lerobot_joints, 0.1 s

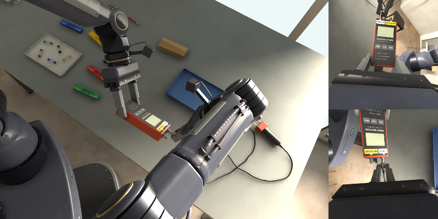R joints -23 66 0 48 2 99 84, 496 33 956, -52 11 -85, 73 57 -37, 13. L joints 4 25 -13 111 37 64 103, 393 146 966, -7 -77 -64, -60 -48 64, 65. Torso joints 508. Camera 372 -129 1572, 17 36 -92, 94 -33 4
{"right_j1.pos": -22.6, "right_j2.pos": 66.0, "right_j3.pos": -0.5, "right_j4.pos": 48.0, "right_j5.pos": 1.8, "right_j6.pos": 99.3, "right_j7.pos": 84.3, "right_grip.pos": 12, "left_j1.pos": 4.1, "left_j2.pos": 24.7, "left_j3.pos": -13.0, "left_j4.pos": 111.0, "left_j5.pos": 36.9, "left_j6.pos": 64.4, "left_j7.pos": 103.2, "left_grip.pos": 59, "t1.pos": 508.1}

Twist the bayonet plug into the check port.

{"right_j1.pos": -23.0, "right_j2.pos": 65.9, "right_j3.pos": -0.3, "right_j4.pos": 48.5, "right_j5.pos": 2.1, "right_j6.pos": 98.9, "right_j7.pos": 84.7, "right_grip.pos": 0, "left_j1.pos": 4.1, "left_j2.pos": 24.8, "left_j3.pos": -12.9, "left_j4.pos": 111.0, "left_j5.pos": 37.3, "left_j6.pos": 64.4, "left_j7.pos": 103.0, "left_grip.pos": 50, "t1.pos": 508.1}
